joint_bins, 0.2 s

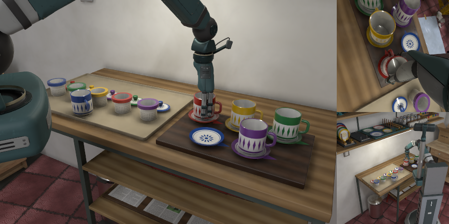R joints -17 55 76 50 132, 656 194 99, 25 55 -80, -34 -72 -60, 83, tips 13 31 127, 25 128 113, 4 131 118. Torso joints 734. Base. Camera 162 -597 484, 37 82 -44, 91 -41 0

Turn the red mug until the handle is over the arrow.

128 128 128 128 129 182 128 128 128 128 128 128 128 128 128 128 128 128 128
